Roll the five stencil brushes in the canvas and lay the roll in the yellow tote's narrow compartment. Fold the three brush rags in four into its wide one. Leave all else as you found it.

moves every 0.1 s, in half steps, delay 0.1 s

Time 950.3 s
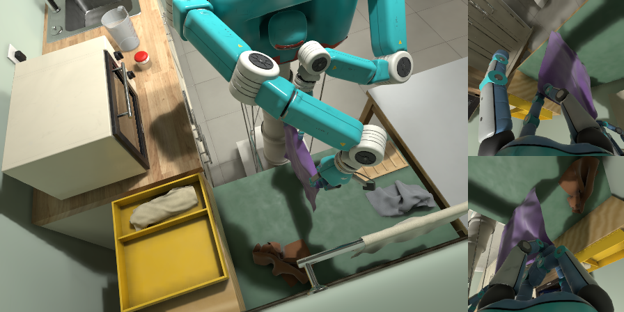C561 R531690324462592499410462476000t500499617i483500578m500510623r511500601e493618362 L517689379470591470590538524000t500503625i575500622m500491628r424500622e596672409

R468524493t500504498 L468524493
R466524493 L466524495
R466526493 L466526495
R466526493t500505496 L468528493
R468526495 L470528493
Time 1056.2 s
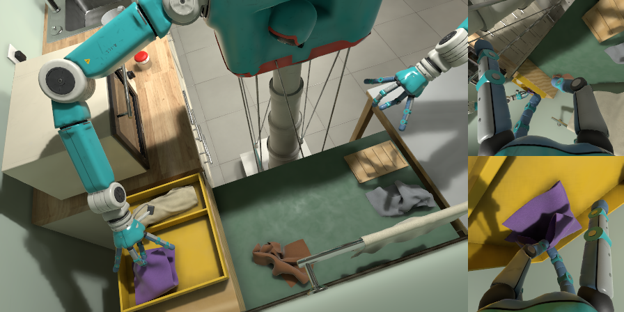C561 R408698279520579442526439425000t500497625i585500618m500510625r417500619e390607363 L583676379432571482569571518028t500521623i591500613m500479623r404500609e668613437

hold
hold
hold
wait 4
R501502502504500502500
R504506502510500503500
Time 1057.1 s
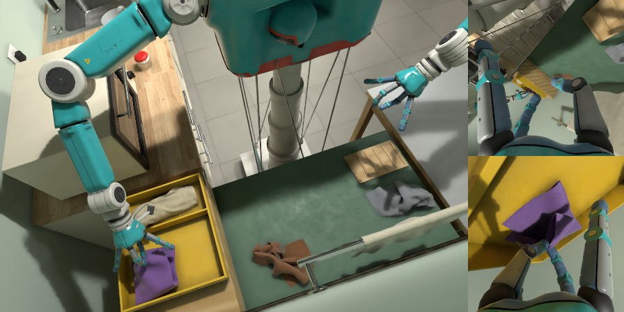C561 R408698279520579442526439425000t500497625i585500618m500510625r417500619e390607363 L583676379432571482569571518028t500521623i591500613m500479623r404500609e668613437

R506508501512500503500e513494480
R504510502514500505500e515496476
R504510502515500506500e512504483
R504510502515500506500e512508486
R503508500514500505500e513504485
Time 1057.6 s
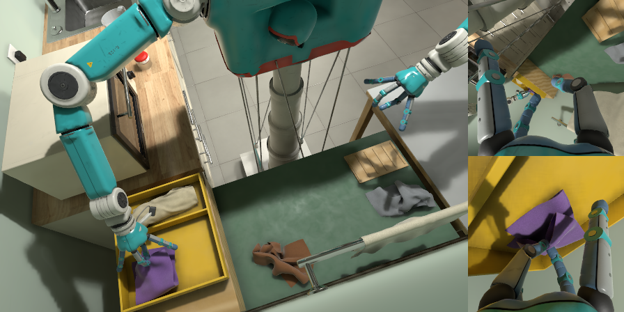C561 R409701280516587453529450418000t500497625i585500618m500510625r417500619e393607358 L583676379432571482569571518028t500521623i591500613m500479623r404500609e668613437

R502510503512500503500
hold
hold
hold
hold
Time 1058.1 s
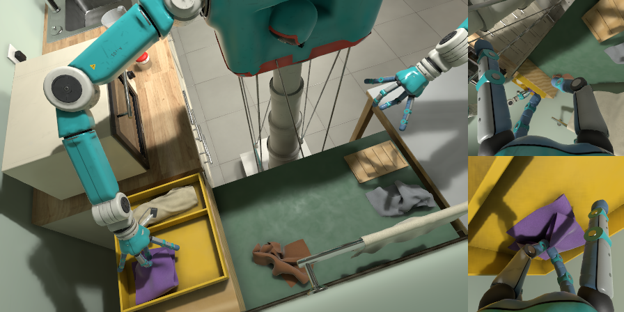C561 R410702280513590458530456416000t500497625i585500618m500510625r415500617e395607356 L583676379432571482568571518028t500521623i591500613m500479623r404500609e668613437

hold
Rt500499499m500501499
Rt500494500m500504500
Rm500505500
Rt500494500m500505500
Rt500494500m500505500
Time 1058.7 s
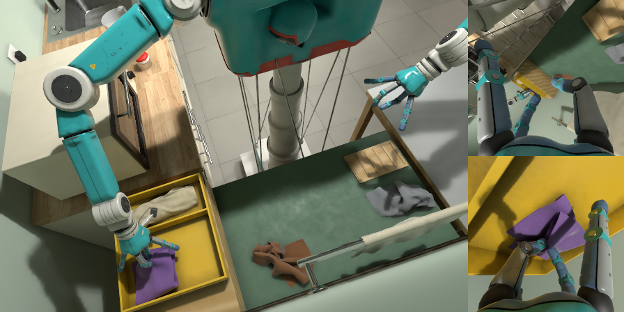C561 R410702280513590458530456416009t500492625i585500618m500514625r415500617e395607356 L583676379432571482568571518028t500521623i591500613m500479623r404500609e668613437

Rt500494499m500505499
Rt500494499m500505500
Rt500494499m500505500
Rt500494499m500505499
Rm500505499
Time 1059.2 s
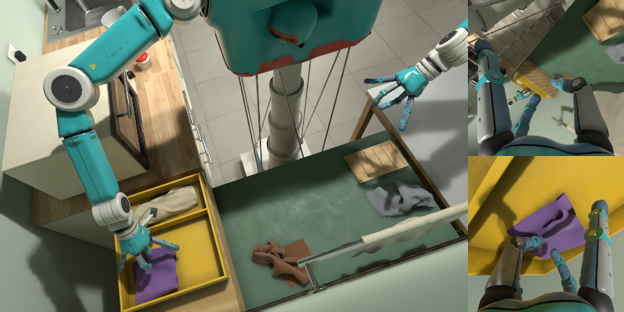C561 R410702280513590458530456416024t500483624i585500618m500520624r415500617e395607356 L583676379432571482568571518028t500521623i591500613m500479623r404500609e668613437

Rm500505499
Rm500505499
Rm500506500
R497506510505500496500m500506500
R497506515506500498500m500505500
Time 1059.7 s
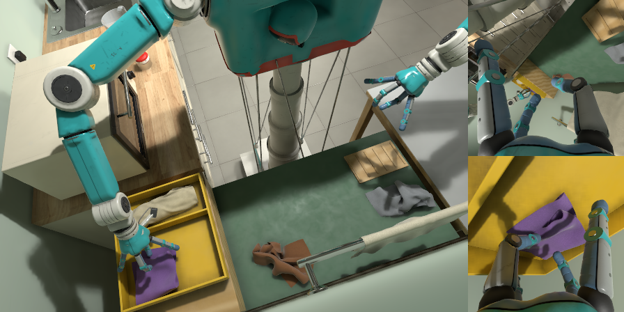C561 R410702280513590458530456416034t500480623i585500618m500527623r415500617e395606356 L583676379432571482568571518028t500521623i591500613m500479623r404500609e668613437

R496506521506502498500
R494504525508502497500m500502500
R494502525509502498500
R494502525509502498500
R495494526509502498500
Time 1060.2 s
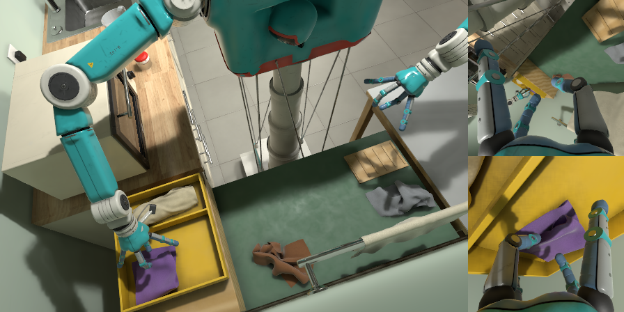C561 R409702283512592462531460414038t500480623i585500618m500531623r415500617e394604357 L583676379432571482568571518028t500521623i591500613m500479623r404500609e668613437

R496486528509502498500
R497468522507502500500
R499454516r499500499
R505448506
R508444497
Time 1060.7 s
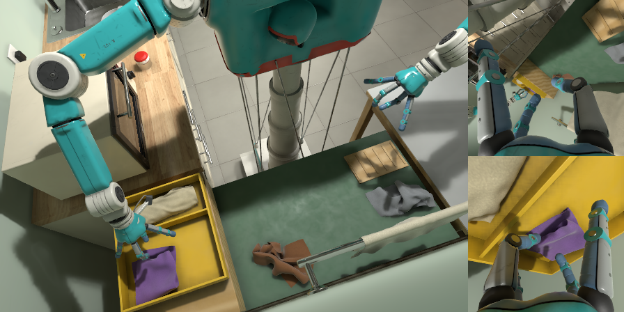C561 R408695289511594467531465411038t500480623i585500618m500531623r417500619e390597361 L583676379432571482569571518028t500521623i591500613m500479623r404500609e668613437

R508442491
R512440486
R511442484
R511446481
R506466488
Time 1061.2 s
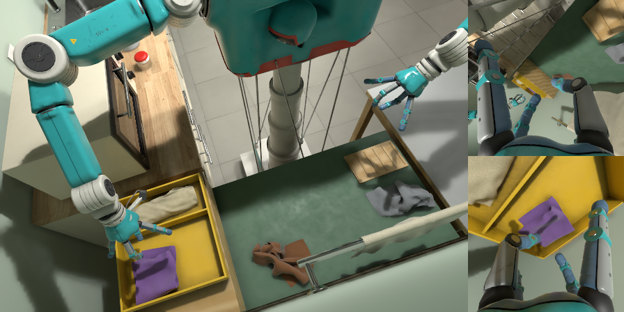C561 R411679285511594467530465411038t500480623i585500618m500531623r419500620e390590362 L583676379432571482569571518028t500521623i591500613m500479623r404500609e668613437

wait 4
R501498502
hold
hold
Rt500507501m500495501
Rt500506501m500496501
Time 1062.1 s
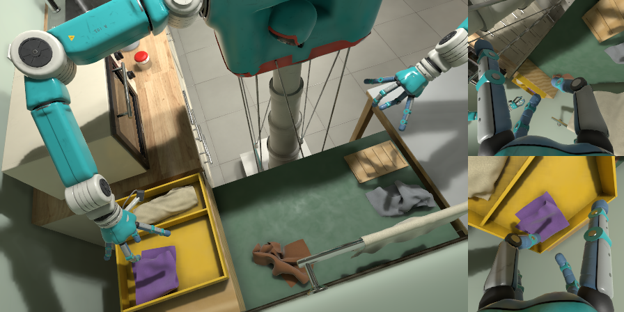C561 R412677284511594467530465411037t500481623i585500618m500531623r419500620e390590362 L583676379432571482569571518028t500521623i591500613m500479623r404500609e668613437

Rt500507500m500496501
Rt500506499m500496501
Rm500496501
Rm500495501
Rm500495501
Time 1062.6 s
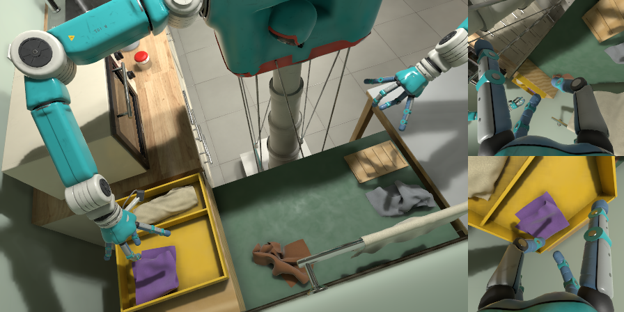C561 R412677284511594467530465411022t500490623i585500618m500525625r419500620e390590362 L583676379432571482569571518028t500521623i591500613m500479623r404500609e668613437

Rm500495500
Rm500495500
Rm500494499
Rm500494499
Rm500493499
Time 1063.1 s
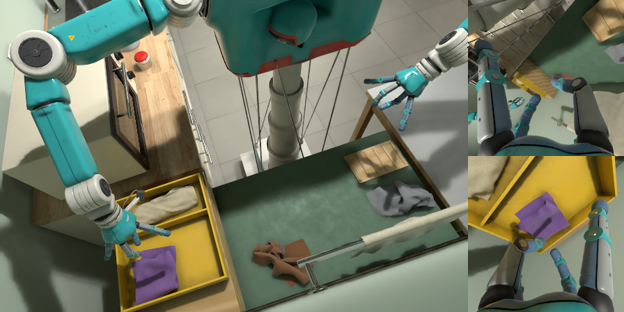C561 R412677284511594467530465411014t500490623i585500618m500518625r419500620e390590362 L583676379432571482569571518028t500521623i591500613m500479623r404500609e668613437

R502500499m500493499
R513510490
R523518480497502500500m500496499
R528522474e517518472
R529524473496502498500e521520469
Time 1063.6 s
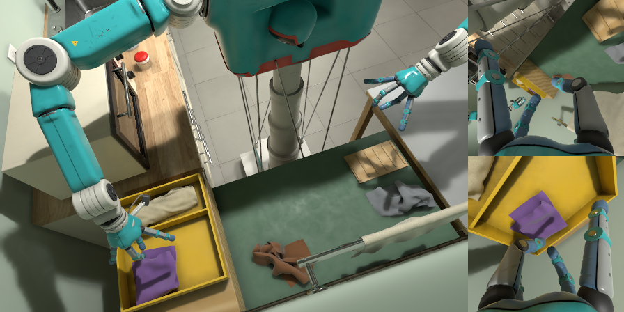C561 R416681280511593466530464411007t500490623i585500618m500511624r419500620e392593358 L583676379432571482569571518028t500521623i591500613m500479623r404500609e668612437

R529526473494502499500
R528530474494502499500
R525532471496504498500
R523534470496504498500
R522536466
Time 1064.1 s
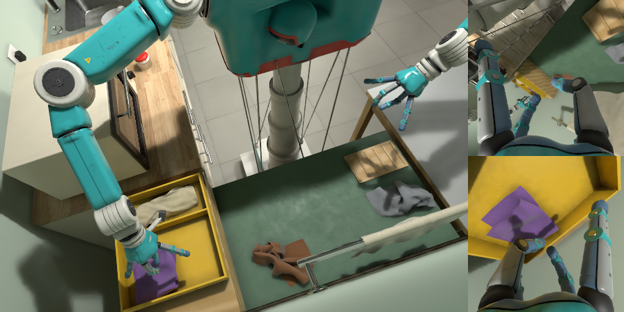C561 R423690272512592462527460412007t500490623i585500618m500510624r419500620e399601350 L583676379432571482569570518028t500521623i591500613m500479623r404500609e668613437

R520538464
R517538469
R513536475
R508530484
R502524493
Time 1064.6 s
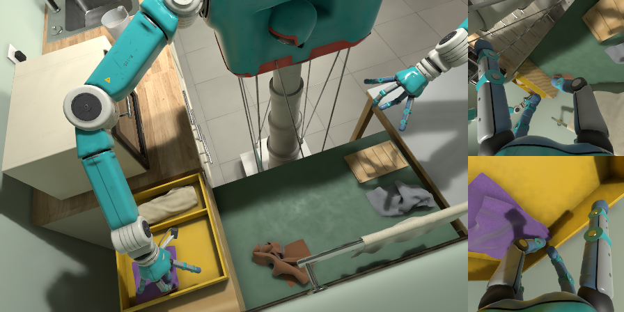C561 R428701264512592462526460412007t500490623i585500618m500510624r419500620e409612344 L583676379432571482569570518028t500521623i591500613m500479623r404500609e668613437

R499520498
R500518500
R500514500
R500510500
R498508501
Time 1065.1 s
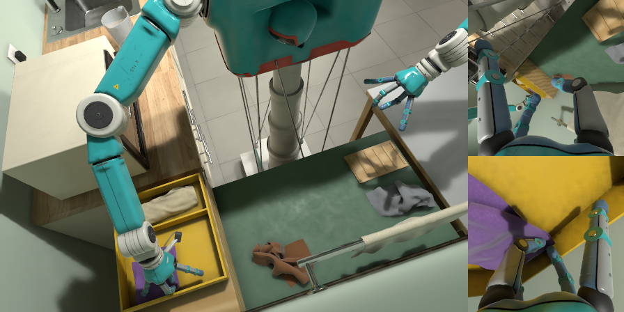C561 R428706263512591461527460412006t500490623i585500618m500510623r419500620e411617343 L583676379432571482569571518028t500521623i591500613m500479623r404500609e668613437

R501508502
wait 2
Rm500501500
Rm500502500
R498496501
R498490501m500503500
R498480501m500504501
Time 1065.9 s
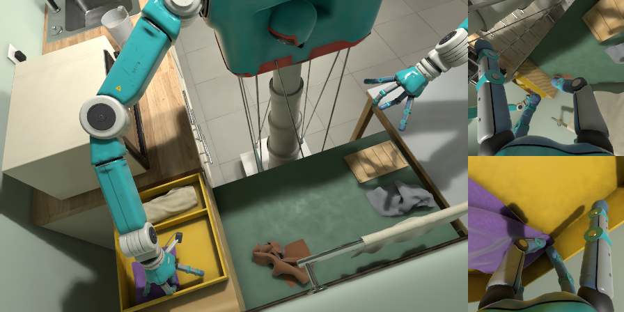C561 R428707263512591461526460412006t500490623i585500618m500510623r419500620e411617343 L583676379432571482569571518028t500521623i591500613m500479623r404500609e668613437

R501472502m500504502
R502468503m500502501
R501462504m500499500
R502454509m500497499e483458501
R508446517504500502500e479454506
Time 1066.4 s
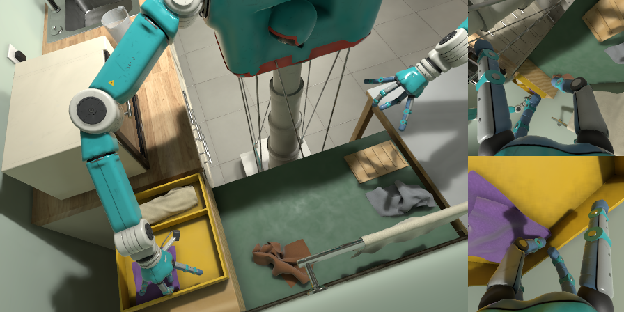C561 R428697264512591461526460412009t500490623i585500618m500512624r419500620e407609344 L583676379432571482569571518028t500521623i591500613m500479623r404500609e668613437

R515444526507500502500e477456510
R520444533506500501500e477450513
R522444536506498501500
R524448537506498501500
R520456533506500501500
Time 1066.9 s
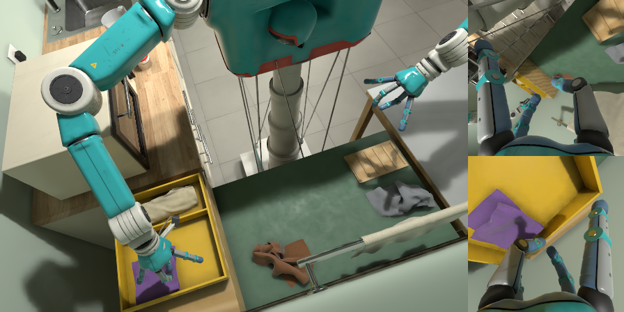C561 R433684272510593466528464411007t500490623i585500618m500510623r419500620e401597348 L583676379432571482568571518028t500521623i591500613m500479623r404500609e668613437

R510474520
hold
hold
R500498500
R505496504
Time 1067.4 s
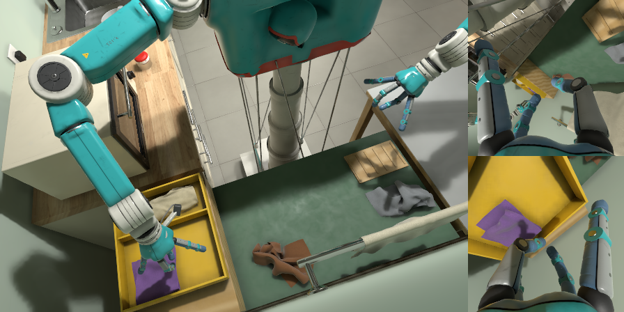C561 R435680275510594467527466410007t500490623i585500618m500510623r419500620e400594349 L583676379432571482569571518028t500521623i591500613m500479623r404500609e668613437

R521488511
R542478518500502500500
R554474524501502502500
R559472525503502500500
R566472527
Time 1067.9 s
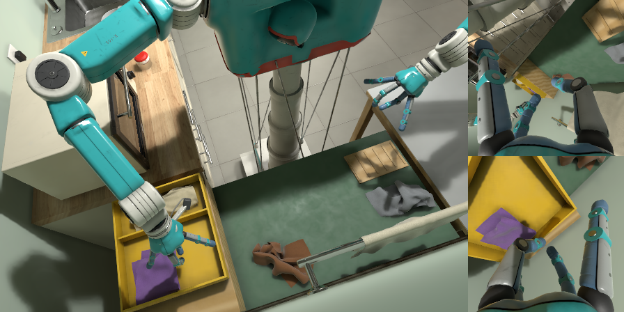C561 R444676279509594468527467410007t500490623i585500618m500510623r419500620e401592348 L583676379432571482569571518028t500521623i591500613m500479623r404500609e668613437

R574472531503502500500
R581470536e523486480
R585470538503502500500
R589472540503504500500
R592474541503504500500
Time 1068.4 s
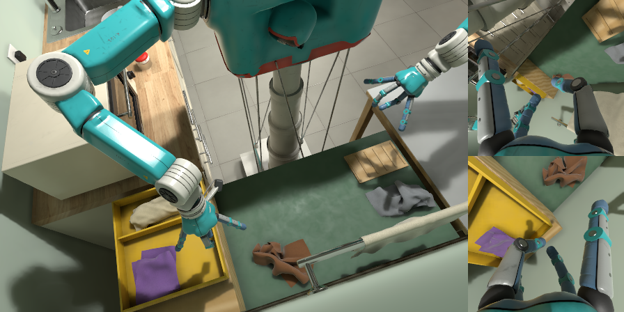C561 R466668288508595470525469408007t500490623i585500618m500510623r419500620e408590342 L583676379432571482568571518028t500521623i591500613m500479623r404500609e668613437

R590474539506504501500
R589476540506506501500
R585480538503506500500
R578482536503506500500
R570484532503504500500e555498473
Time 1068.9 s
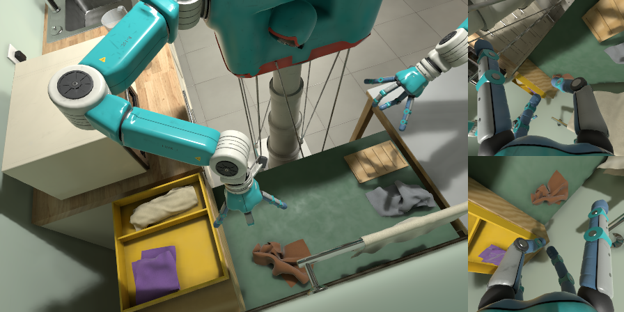C561 R493662299506596473519472406007t500490623i585500618m500510623r419500620e422591333 L583676379432571482569570518028t500521623i591500613m500479623r404500609e668613437

R563486530503504500500e553496477
R557488529503504500500e553502480
R551490527e546504485
R529492515500502500500
hold
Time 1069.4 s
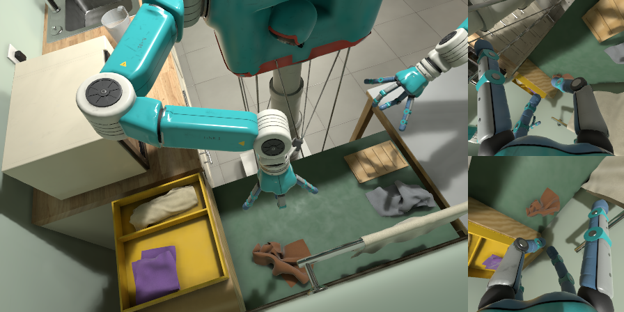C561 R507660306504597474517474405007t500490623i585500618m500510623r419500620e434591328 L583676379432571482568571518028t500521623i591500613m500479623r404500609e668613437

hold
hold
R500498500
R501504502e502512499 L501504502
R501514502e496536501 L498514501e498522504
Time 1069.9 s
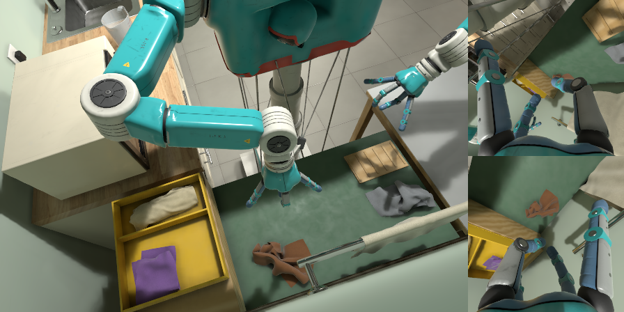C561 R507660306504596474516474405007t500490623i585500618m500510623r419500620e435592328 L583676379432571482569571518028t500521623i591500613m500479623r404500609e668613437

R498524501e494552502 L498524501e499534506
R498532501e496560501 L498532501e499544506
R500542503e497566502 L501542502e499550506
R501548502e497570502 L501550502e498554504
R500548500500500500500e498566501 L500548503e497552502
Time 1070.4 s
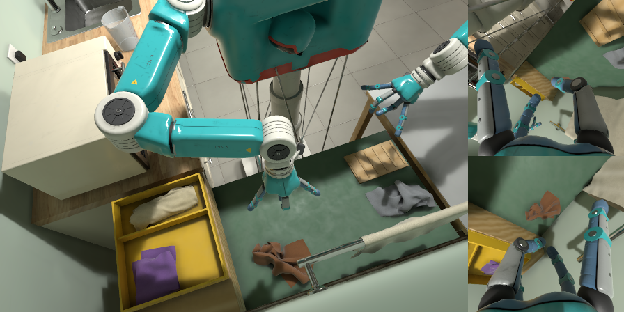C561 R507670306504597474517474405007t500490623i585500618m500510623r419500620e433609328 L583686379432571482569571518028t500521623i591500613m500479623r404500609e667626438

R498544501e498560501 L498544501e497550502
R498536501e498552501 L498538501e498544501
R500536503e498550501 L500536500e498542501
R501534502e500548500 L501534502e500540503
R501538502e500552500 L500538503e500542503
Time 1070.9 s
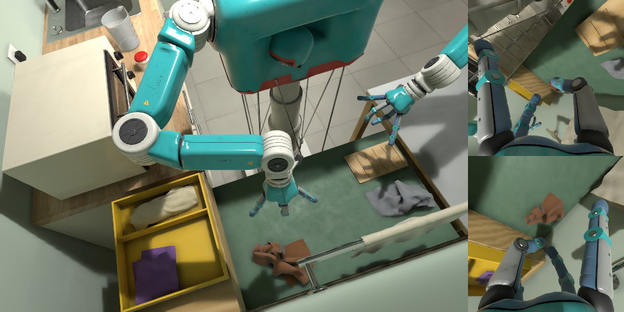C561 R507682306504597474517474405007t500490623i585500618m500510623r419500620e433624329 L583698379432571481568571518028t500521623i591500613m500479623r404500609e667638438

R498536501e498550501 L500536503e500542500
R498540501e498554501 L500540500e498546501
R498538501e498552501 L500538500e498544501
R500536500e500550500 L498536501e498542501
R501536502e500550500 L500536503e500540503
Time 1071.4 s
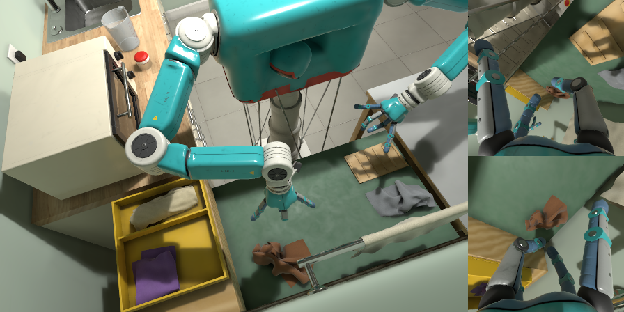C561 R507693306504597474517474405007t500490623i585500618m500510623r419500620e433638329 L583709379432571482568571518028t500521623i591500613m500479623r404500609e667650439

R500536503e500550500 L501534502e501540502
R498536501e498554501 L500536500e500544500
R498540501e500560503 L498540501e498548501
R501540502e501558502 L498540501e498546501
R501532502e501554502 L501534502e501542502
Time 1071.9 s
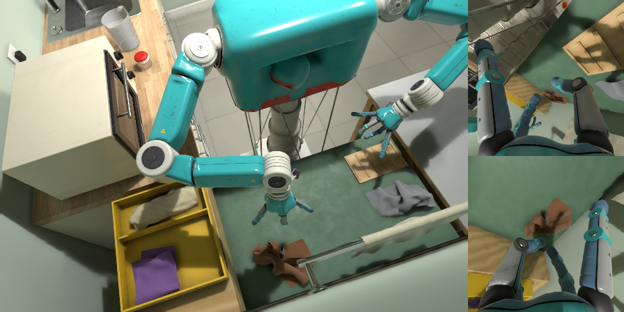C561 R507705306504597475517474405007t500490623i585500618m500510623r419500620e433653330 L583720379432571482568571518028t500521623i591500613m500479623r404500609e667662439

R498526501e500550500 L501526502e501536502
R500516500e501540502 L498514501e501526502
Re500524503 L498504501
hold
hold
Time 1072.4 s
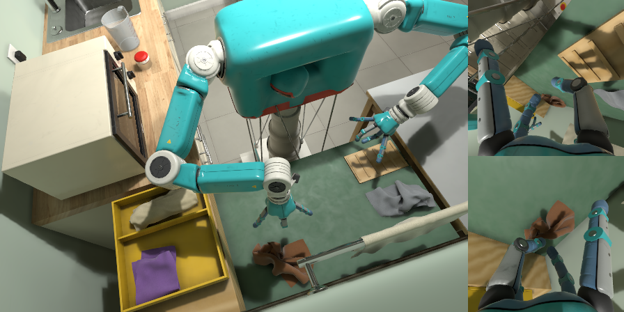C561 R507709306505597474517474405007t500490623i585500618m500510623r419500620e433662330 L583725379432571482569570518028t500521623i591500613m500479623r404500609e667667440

hold
hold
E502500
E519503
E548508
E581513
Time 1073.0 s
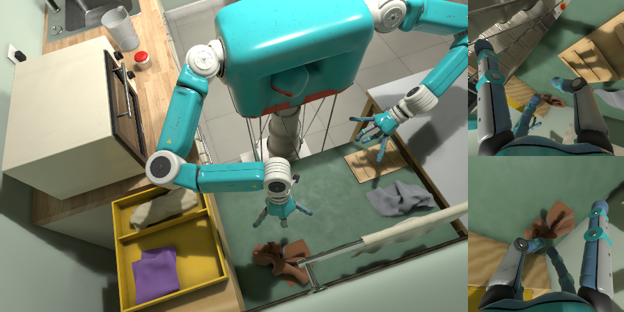C561 R507710306504597474517474405007t500490623i585500618m500510623r419500620e433662330 L583726379432571482569571518028t500521623i591500613m500479623r404500609e667667440

E605517
E612518
E600516
E570511
hold
